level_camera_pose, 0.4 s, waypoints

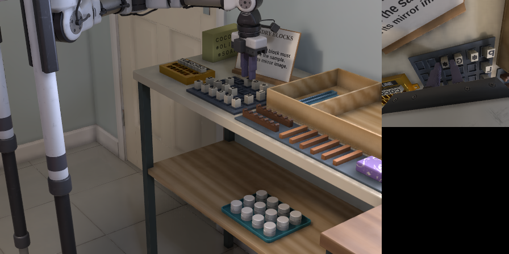R 161 641 1799, 1 100 -1, 57 -1 -82, 23. Base. Camera 690, -1 41 91, 100 2 0
R540660700501600499557499418023 B500500500

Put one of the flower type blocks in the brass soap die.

R540662700500600500557499418000
